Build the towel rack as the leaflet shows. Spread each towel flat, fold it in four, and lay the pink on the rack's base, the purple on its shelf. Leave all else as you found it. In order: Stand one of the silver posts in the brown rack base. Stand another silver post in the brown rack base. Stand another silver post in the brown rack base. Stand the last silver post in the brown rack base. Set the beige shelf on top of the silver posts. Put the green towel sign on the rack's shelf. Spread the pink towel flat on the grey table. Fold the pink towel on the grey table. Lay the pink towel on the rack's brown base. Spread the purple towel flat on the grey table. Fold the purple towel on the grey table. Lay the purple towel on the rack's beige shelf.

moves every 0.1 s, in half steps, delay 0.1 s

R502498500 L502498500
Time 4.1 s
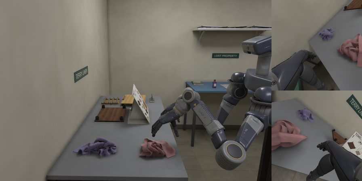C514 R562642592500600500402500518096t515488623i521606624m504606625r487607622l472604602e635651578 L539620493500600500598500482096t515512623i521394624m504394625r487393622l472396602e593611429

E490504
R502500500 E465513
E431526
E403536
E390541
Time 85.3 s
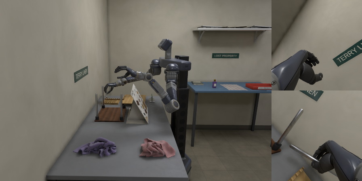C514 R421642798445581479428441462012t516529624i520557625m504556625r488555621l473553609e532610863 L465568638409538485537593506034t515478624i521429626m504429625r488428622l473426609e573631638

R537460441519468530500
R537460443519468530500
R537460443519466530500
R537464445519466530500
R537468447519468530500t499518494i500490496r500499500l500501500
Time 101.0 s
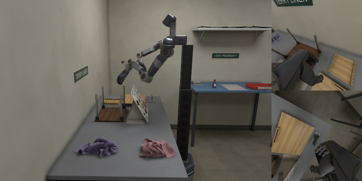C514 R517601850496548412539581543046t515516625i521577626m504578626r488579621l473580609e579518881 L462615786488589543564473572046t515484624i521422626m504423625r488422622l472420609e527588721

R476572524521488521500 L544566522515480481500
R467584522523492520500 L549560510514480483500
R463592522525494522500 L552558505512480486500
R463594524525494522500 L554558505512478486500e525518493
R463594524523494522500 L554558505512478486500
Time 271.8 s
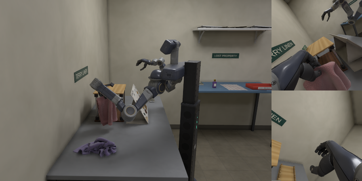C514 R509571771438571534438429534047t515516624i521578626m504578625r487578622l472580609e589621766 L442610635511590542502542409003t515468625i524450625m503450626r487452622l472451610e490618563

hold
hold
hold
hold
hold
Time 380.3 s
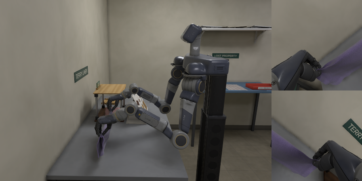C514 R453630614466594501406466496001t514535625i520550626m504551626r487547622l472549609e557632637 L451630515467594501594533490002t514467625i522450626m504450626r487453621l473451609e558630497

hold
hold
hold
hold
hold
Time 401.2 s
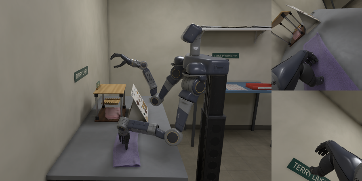C514 R456546654408538493463407498052t515513625i521580626m504580625r487581622l472583609e544621652 L485674561500600503502503400053t515488624i521420625m504420625r487420622l472420609e552630503

L502506498i500505500m500505500r500505500l500506500
L502508498t500495500i500505500m500505500r500505500l500506500
Lt501500500i500505500m500505500r500505500l500506500
Li500505500m500505500r500505500l500506500
Li500505500m500505500r500505500l500505500
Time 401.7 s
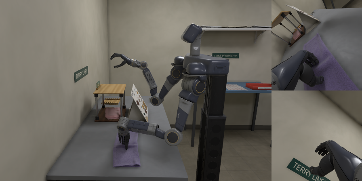C514 R457546654408538493463407498052t515513625i521580626m504580625r487581622l472583609e544621652 L485674561500600503502503400044t515487624i521428625m504428625r487429622l472431609e552630503

Li500505500m500505500r500505500l500505500
Lt500499500i500505500m500505500r500505500l500505500
L504506498i500505500m500505500r500506500l500505500
Li500505500m500505500r500506500l500505500
Li500505500m500505500r500506500l500505500
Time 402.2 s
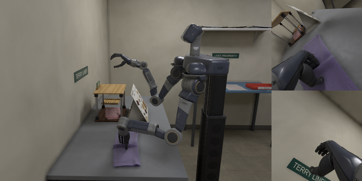C514 R456546655408538493463407498052t515513625i521580626m504580625r487581622l472583609e544621652 L485674561500600503502503400038t515488624i521434625m504435625r487436622l472438609e552630503

Li500505500m500505500r500506500l501505500
L502508498i500505500m500505500r500506500l501505500
Li500505500m500505500r500506499l500505500
Li500505500m500505500r500506499l500505500
Li500506500m500505500r500506500l500505500
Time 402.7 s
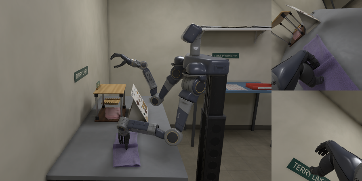C514 R457546655408537493463407498052t515513625i521580626m504580625r488581622l472583609e544621652 L485674561500600503502503400030t515488624i521443626m504443625r487446622l472447609e552630503

Li500506500m500505500r500505500l500505500
L504508498i500506499m500505500r500506500l500503500
Li500506499m500505500
Li500505499m500505500
Lt500489500i500502500m500501500
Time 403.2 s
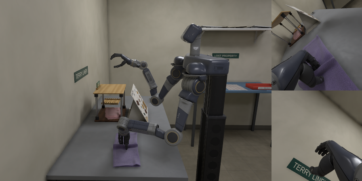C514 R456546655408538493463407498052t515513625i521580626m504580625r487581622l472583609e544621652 L485674561500600503502503400023t515488624i521450625m504450625r487453622l472451609e552630503

Lt501481498i499505498m500502498
Lt501474496i499508496m500504497
L502506498t502475495i499509496m500506498
Li499508496m501507498
L504508500t502477495
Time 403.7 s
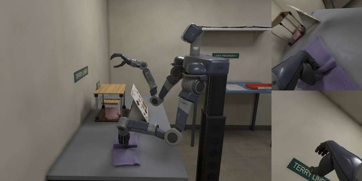C514 R456546654408538493463407498052t515513625i521580626m504580625r487581622l472583609e544621652 L485674561500600503502503400009t515477624i520456623m503452625r487454622l472451609e552630503

hold
Lt502477495
L504508500
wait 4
L502496500500500500500
L504492500
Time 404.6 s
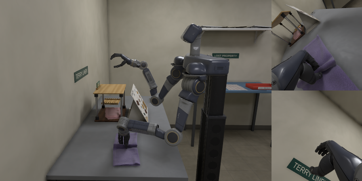C514 R456546654408538493463407498052t515513625i521580626m504580625r487581622l472583609e544621652 L485674561500600503502503400007t515475624i519454624m505452625r487454622l472451609e552630503

L504482500t502479494
L504466500
L504450500502500500500
L504440500
L502428500
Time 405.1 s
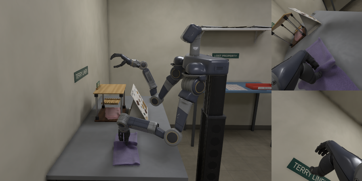C514 R456546654408538493463407498052t515513625i521580626m504580625r487581622l472583609e544621652 L486665561500600504502504400006t515473624i519453624m505453625r487454622l472451609e551629502

L500420500
L500414500
L502412500
L502412500
L500412502502500500500e454468488
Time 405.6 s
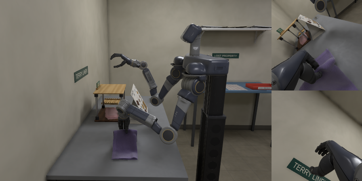C514 R456546654408538493463407498052t515513625i521580626m504580625r487581622l472583609e544621652 L485645561500600503502503400006t515473624i519453624m505453625r487454622l472451609e544625500

L495410505504500500500
L493410507506500499500
L491408509510502499500
L489406509510502499500
L489406511510500501500
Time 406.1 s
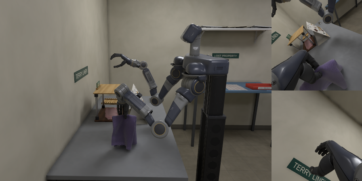C514 R456546654408538493463407498052t515513625i521580626m504580625r487581622l472583609e544621652 L483620563500600508501508400006t515473624i519453624m505453625r487454622l472451609e531616499

L489406511510500501500
L489406509510502499500
L489406509510502501500
L489408511510500501500e460444505
L489408511510500499500
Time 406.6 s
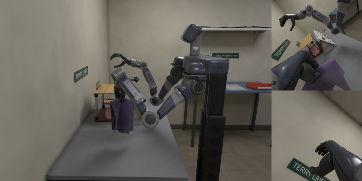C514 R456546654408538493463407498052t515513625i521580626m504580625r487581622l472583609e544622652 L479591567500598518500518402005t515473624i519452625m505453625r487454622l472451609e516599501

L489406509510500501500
L489406509510502501500
L489406511510502501500
L489406511510500501500
L489408509510500501500
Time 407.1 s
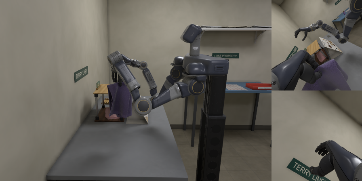C514 R456546654408538493463407498052t515513625i521580626m504580625r487581622l472583609e544622652 L475564571501596528499528404005t516472624i519452625m505452626r487454622l472451609e508582505

L489408509510502501500
L489410509510500501500e486430516
L493418509510500501500e491436509
L495438505508500499500
L496460502
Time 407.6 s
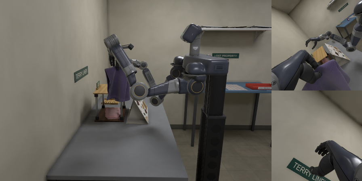C514 R456546655408538493463407498052t515513625i521580626m504580625r487581622l472583609e544622652 L472541574501593536498536407005t516472624i519452625m505452626r487454622l472451609e504564509

L500480502502500502500i501512495
hold
hold
hold
hold
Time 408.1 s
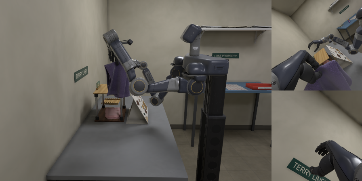C514 R456546655408538493462407498052t515513625i521580626m504580625r487581622l472583609e544621652 L472537575501593537498537407005t517472624i521452625m505452626r487454622l472451609e504562510

hold
L504498498
L503498496
hold
hold
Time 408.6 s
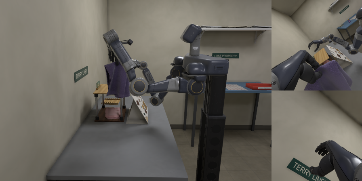C514 R456546655408538493462407498052t515513625i521580626m504580625r487581622l472583609e544621652 L472537574501593537498537407005t517472624i521452625m505452626r487454622l472451609e504562510

hold
hold
hold
hold
hold
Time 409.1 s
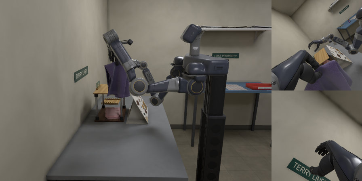C514 R456546654408538493462407498052t515513625i521580626m504580625r487581622l472583609e544621652 L472537574501593537498537407005t517472624i521452625m505452626r487454622l472451609e504562510

hold
hold
hold
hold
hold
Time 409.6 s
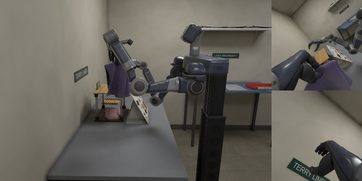C514 R456546654408538493462407498052t515513625i521580626m504580625r487581622l472583609e544621652 L472537574501593537498537407005t517472624i521452625m505452626r487454622l472451609e504562510

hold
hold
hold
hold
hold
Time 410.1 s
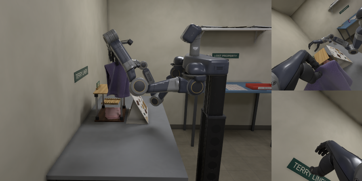C514 R456546654408538493463407498052t515513625i521580626m504580625r487581622l472583609e544621652 L472537574501593537498537407005t517472624i521452625m505452626r487454622l472451609e504562510

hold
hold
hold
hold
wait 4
B501498498
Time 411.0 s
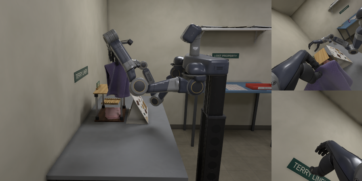C514 R456546654408538493462407498052t515513625i521580626m504580625r487581622l472583609e544621652 L472537574501593537498537407005t517472624i521452625m505452626r487454622l472451609e504562510

B505491493
L502500502 B510480486
R499502508500500500500 B515470478
R496506517 B518461471
B522454465
